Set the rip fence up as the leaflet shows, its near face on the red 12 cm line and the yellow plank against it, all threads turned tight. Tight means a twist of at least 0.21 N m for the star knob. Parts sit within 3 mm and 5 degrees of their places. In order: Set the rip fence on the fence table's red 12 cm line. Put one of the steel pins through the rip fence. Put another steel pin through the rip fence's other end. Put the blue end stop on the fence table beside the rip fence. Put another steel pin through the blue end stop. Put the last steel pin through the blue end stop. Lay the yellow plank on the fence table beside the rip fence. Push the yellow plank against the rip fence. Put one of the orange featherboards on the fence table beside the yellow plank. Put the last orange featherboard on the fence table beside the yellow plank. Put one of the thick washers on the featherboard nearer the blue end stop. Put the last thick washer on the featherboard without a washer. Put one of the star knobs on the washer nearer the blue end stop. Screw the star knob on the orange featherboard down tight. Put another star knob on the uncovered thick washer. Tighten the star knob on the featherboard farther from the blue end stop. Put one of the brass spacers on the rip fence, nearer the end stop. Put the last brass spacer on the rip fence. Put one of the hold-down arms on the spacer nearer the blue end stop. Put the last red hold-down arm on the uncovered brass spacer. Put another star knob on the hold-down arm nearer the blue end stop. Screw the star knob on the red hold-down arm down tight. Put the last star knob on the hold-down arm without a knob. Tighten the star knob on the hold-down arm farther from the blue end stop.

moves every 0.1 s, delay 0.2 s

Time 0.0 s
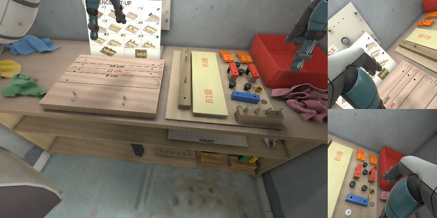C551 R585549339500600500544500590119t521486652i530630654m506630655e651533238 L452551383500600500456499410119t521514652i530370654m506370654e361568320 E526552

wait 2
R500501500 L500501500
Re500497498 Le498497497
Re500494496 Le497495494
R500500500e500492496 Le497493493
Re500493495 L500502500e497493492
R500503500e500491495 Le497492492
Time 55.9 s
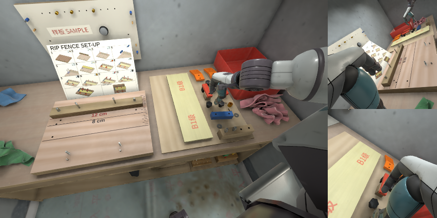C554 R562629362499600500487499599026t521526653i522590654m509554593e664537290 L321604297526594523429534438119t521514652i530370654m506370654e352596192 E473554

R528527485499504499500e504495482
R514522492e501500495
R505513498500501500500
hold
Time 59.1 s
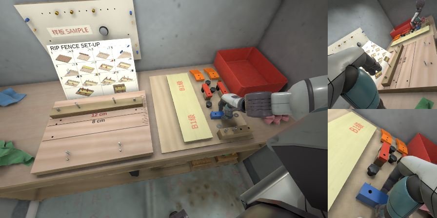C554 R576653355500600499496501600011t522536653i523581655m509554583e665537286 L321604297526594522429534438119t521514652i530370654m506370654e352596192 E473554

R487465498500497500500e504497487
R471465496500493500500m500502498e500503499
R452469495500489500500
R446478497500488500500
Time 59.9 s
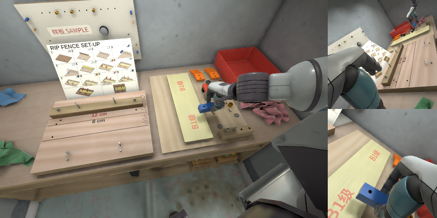C554 R555632353501600499479501598012t521536653i523581655m509556578e664537291 L322604297526594522429534438119t521514652i530370654m506370654e353596191 E473554

hold
hold
hold
hold
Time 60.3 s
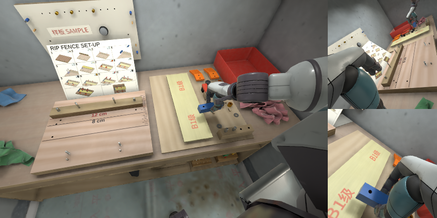C553 R555633353500600500479500598012t521536653i523581655m509556578e663537292 L322603297526594522429534438119t521514652i530370654m506370654e352596192 E473554

R500500501
hold
hold
hold
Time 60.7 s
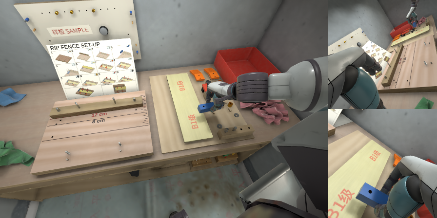C554 R555633354500600499479501598012t521536653i523581655m509556578e663537292 L322603297526594522429534438119t521514652i530370654m506370654e352596192 E473554

R500492502499500500500
R500491502
hold
hold
hold
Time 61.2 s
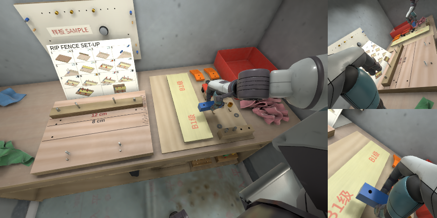C554 R555630354500600499479501598012t521536653i523581655m509556578e663537291 L322603297526594522429534438119t521514652i530370654m506370654e353596192 E473554

R489492506500498500500
R475485511500495500500
R457483512500490500500
R442486509500487500500
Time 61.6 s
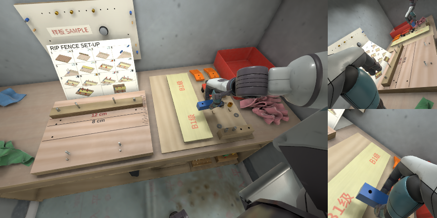C553 R551628356500600499477501597012t521536653i523581655m509556578e663538293 L322603297526594522429534438119t521514652i530370654m506370654e352596192 E473554

R435489504500486500500
R433492498500485500500
R433494493500484501500e457509555
R434495491501484501500e453505553
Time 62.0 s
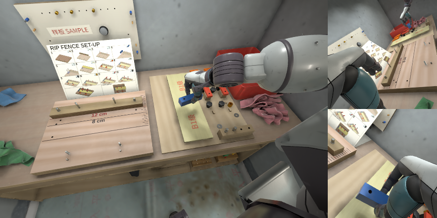C554 R527623358501600498459502591012t521536653i523581655m509556578e652542313 L322604297526594522429534438119t521514652i530370654m506370654e353596192 E473554

R435495490501484501500e451505549
R434497488500484500500
R434499489500485501500
R434500489500485501500e442506539
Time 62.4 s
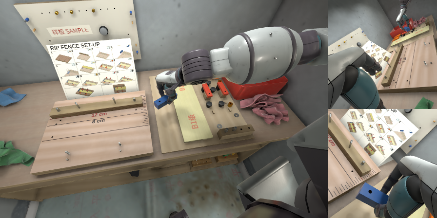C554 R499621354501600499439501579012t521536653i523581655m509556578e632545336 L322603297526594522429534438119t521514652i530370654m506370654e352596192 E473554

R434500490500485501500e440504535
R434500490500484501500e439503530
R434501490500484501500e439503526
R434502490500484501500e438503522
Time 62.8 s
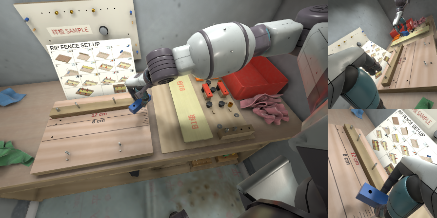C554 R474621350501600499424501565012t521536653i523581655m509556578e607548354 L322603297526594522429534438119t521514652i530370654m506370654e352596192 E473554

R434503490500485501500e438504518
R434503491500485501500e439503513
R435505491500485501500e439502510
R435506491500485501500e439502506
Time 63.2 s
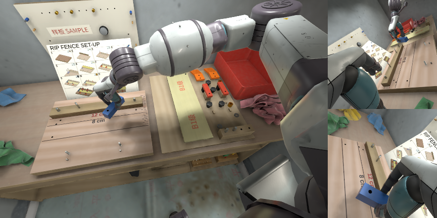C554 R441622345501600500410502543012t521536653i523581655m509556578e579549364 L322603297526594522429534438119t521514652i530370654m506370654e352596192 E473554

R435508490500484501500e439504503
R434507490500484502500e439503499
R435511489500485502500e439505495
R436512489500485501500e439506491
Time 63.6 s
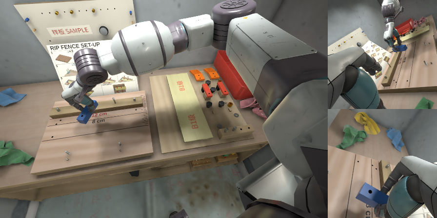C554 R413625341502600500402502520012t521536653i523581655m509556578e551549367 L322603297526594522429534438119t521514652i530370654m506370654e352596192 E473554

R437515489500485501500e439510488
R439519489500486502500e441514484
R446524490500487502500
R455525492501489501500
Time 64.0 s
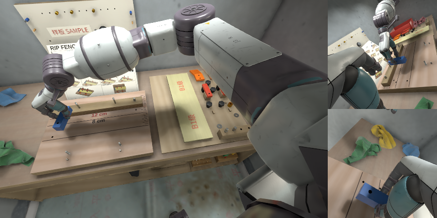C554 R385631335502600499400502498012t521536653i523581655m509556578e523551363 L322604297526594522429534438119t521514652i530370654m506370654e352596192 E473554

R471527495501493501500
R486524498
R496516502
R500509501500500501500
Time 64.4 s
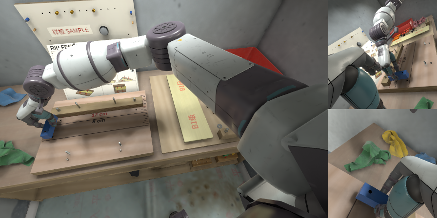C554 R368641331501600500401501484012t521536653i523581655m509556578e504560356 L322604297526594522429534438119t521514652i530370654m506370654e353596192 E473554

Re501499501
hold
hold
Rt503519495i503481495
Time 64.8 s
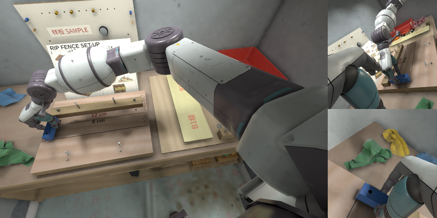C554 R368645331500600500401500484012t521536653i523581655m509556578e502563354 L322603297526594522429534438119t521514652i530370654m506370654e352596192 E473554

hold
hold
R501500500
hold
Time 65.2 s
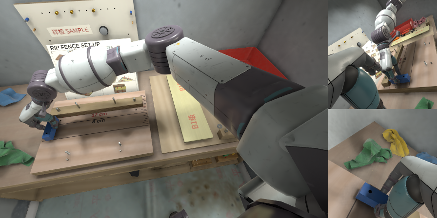C554 R368645331500600500401500484012t522537653i523581655m509556578e502562354 L322603297526594522429534438119t521514652i530370654m506370654e353596192 E473554

hold
R500499500
hold
hold
R501501500
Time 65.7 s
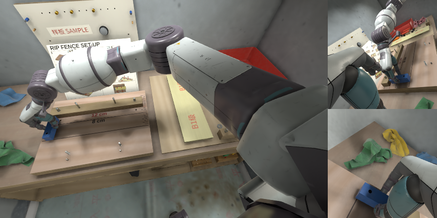C554 R368645331500600500401500484012t522537653i523581655m509556578e502562354 L322603297526594522429534438119t521514652i530370654m506370654e353596192 E473554

R501503500500499501500
R500505500500499502500
R500505500
R500504500
hold
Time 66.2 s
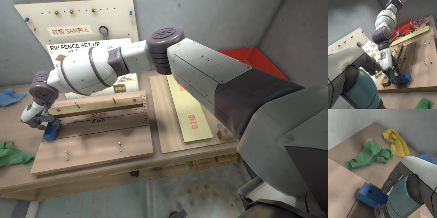C554 R368645331499600500401499483012t522537653i523581655m509556578e503563355 L322603297526594522429534438119t521514652i530370654m506370654e353596192 E473554

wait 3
Rt502514496i502485496
Rt501505499i501495499
Rt500499500i500501500
hold
Rt500499500
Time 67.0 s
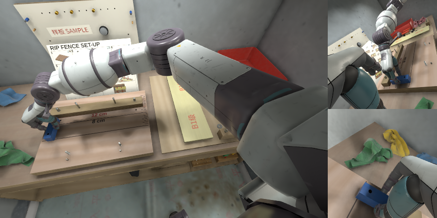C554 R368646331499600500401499483014t522536653i523582655m509556578e503564354 L322603297526594522429534438119t521514652i530370654m506370654e352596192 E473554

Ri500501500
Rt500497500i499503500
Rt500493500i499506500m500499504
Rt500491500i499507499m500499507
Rt500494500i500504499m500500507
Rm499500507
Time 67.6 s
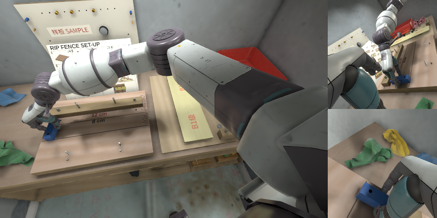C554 R368647331499600500401499483019t522531653i522586655m509556579e503564354 L322603297526594522429534438119t521514652i530370654m506370654e353596192 E473554

Rm499500506
R500498500m500499506
R500489500m500500502
R502479500t500503500i500499500m500500502
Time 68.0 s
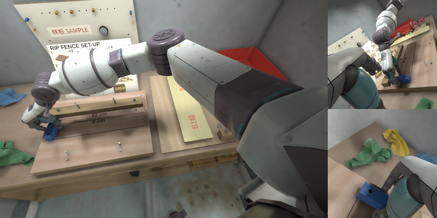C554 R368647331499600500401499483027t522526653i522590654m508555589e503564354 L322603297526594522429534438119t521514652i530370654m506370654e353596192 E473554

R511477501t500505500i500496500
R523482503500501500500t500505500i501492500e522484512
R542485505500502500500t500505500i500496500e539484517
R558487506499503500500t500504500i500496500e554486520
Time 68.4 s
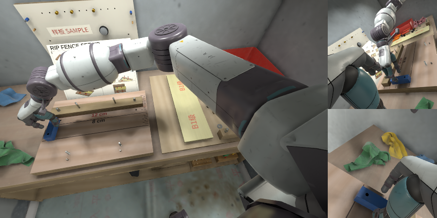C554 R370640332498600500401499483024t522528653i522589654m508555592e506561356 L322603297526594522429534438119t521514652i530370654m506370654e353596192 E473554

R567489506499503499500t500501500i500499500e563489518
R569491505499503499500t500504499i501495499m500500499e565491514
R569491504499503499500t500501500i500499500m500500501e567491510
R569494503499503499500i500501500m500500501e567493506
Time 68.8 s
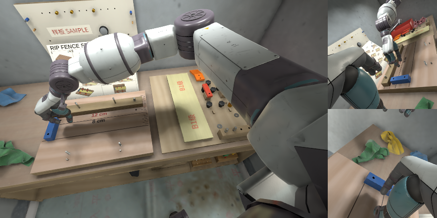C554 R392634334498600500401498487016t522533653i523584655m508555592e527555364 L322604297526594522429534438119t521514652i530370654m506370654e353596192 E473554

R569495503499503499500t500506499i500495499m500500499e568493502
R569495504499503499500t500501500i499500500m500499500e569492497
R570496503499503498500t500501500i500501500m500499500e569493493
R570495502500503498500t500507498i501495499m500500498e570492488
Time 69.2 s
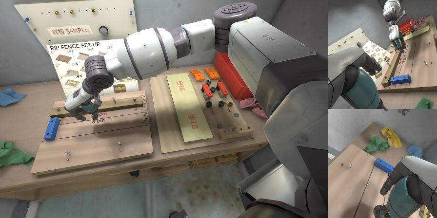C554 R422631335498600500400498492012t522536653i523582654m508555593e557551367 L322604297526594523429534438119t521514652i530370654m506370654e353596192 E473554

R570497501500503499500t500499501i500501501m500501500e571493483
R569496501499503499500t500499500i500501500m500500501e572490478
R570498501499503499500t499495501i499502501e571492472
R570496501499503499500e571492465
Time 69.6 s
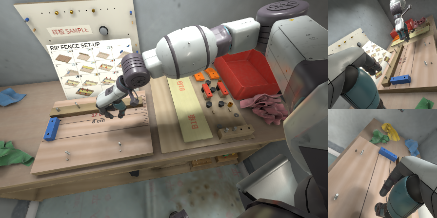C554 R451628336498600501400498497006t522540652i524579654m509554591e588549362 L322603297526594523429534438119t521514652i530370654m506370654e353596192 E473554

R570497500499503498500e570491460
R570498500499503498500e567491454
R570499499499503499500e565491447
R570499499500503499500
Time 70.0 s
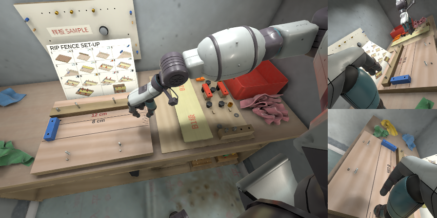C554 R481627336498600500400498501012t521536653i523581655m509554593e619545347 L322603297526594523429534438119t521514652i530370654m506370654e352596192 E473554

R570499499500503499500
R570500499499503499500
R570500498499503499500
R570500498499503499500
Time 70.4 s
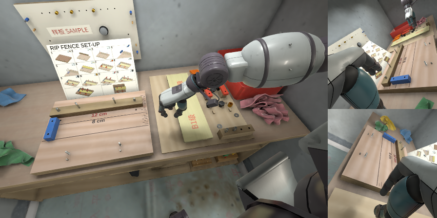C554 R511626336499600501400498506012t521535653i523581655m509554593e646542321 L322603297526594523429534438119t521514652i530370654m506370654e353596192 E473554

R571501498499503498500e534494422
R571502497499504498500e527495422
R570503496499504499500e520496424
R570504496500503499500e514495428
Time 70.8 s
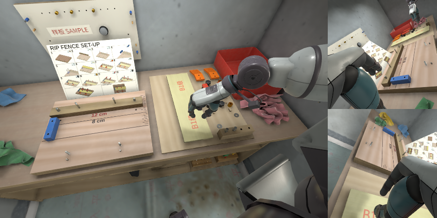C554 R541626335499600500401499510012t521535653i523581655m509554593e665539287 L322603297526594523429534438119t521514652i530370654m506370654e352596192 E473554

R567506496500502499500e508496437
R560507496499502499500e504498449
R545510497499502499500e501500466
R530511499
